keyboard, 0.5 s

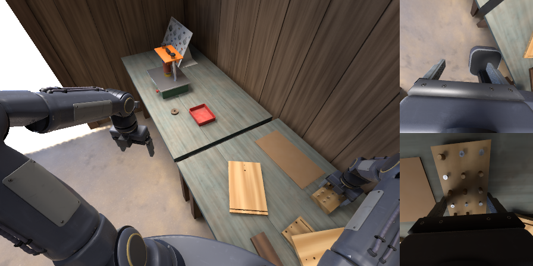R 587 816 339, 0 100 0, 52 0 -85, 90. L -227 560 399, -1 100 0, 98 0 -21, 100. Base. Head 12 49. Camera 840, 0 76 65, 100 0 0

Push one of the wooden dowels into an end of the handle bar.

R> r6 z20
